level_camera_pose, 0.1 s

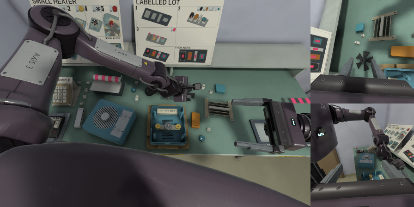R 224 340 139, -96 22 19, 19 -4 98, 110. L 167 556 397, 56 71 44, -4 55 -83, 48. Base. Camera 702, 0 87 50, 100 0 0
R556585285404522519519496598110 L542639349556571544496555417048 B500500500

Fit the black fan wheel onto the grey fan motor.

R556585284404521519519496598110 L542639348556571544496555417048 B515513478
